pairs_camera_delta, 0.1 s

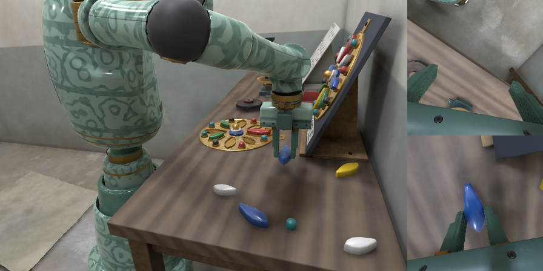R 197 41 685, 9 91 40, 93 7 -35, 28. L 24 -376 1244, 9 91 41, -5 -41 91, 110. Base. Camera 388, -8 -91 -41

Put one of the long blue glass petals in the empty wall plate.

R: position x=-31 y=-28 z=+35 rotation rx=+0.1 ry=-0.5 rz=-0.1 grip=-6 | L: position x=+0 y=+0 z=+0 | base forward=+0 left=+0 turn_left=+0.0
